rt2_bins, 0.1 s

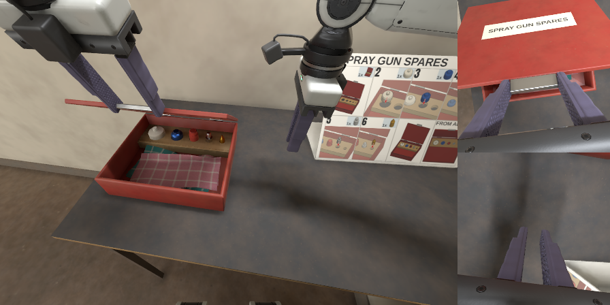R 450 -150 148, 0 0 -100, 99 -16 0, 20. L 423 162 264, 30 -5 -95, -15 -99 0, 70. Head 0 48. Camera 149 0 445, 67 0 -74, 0 -100 0

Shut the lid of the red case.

0 128 128 128 128 128 128 215 118 129 111 128 135 128 132 128 128
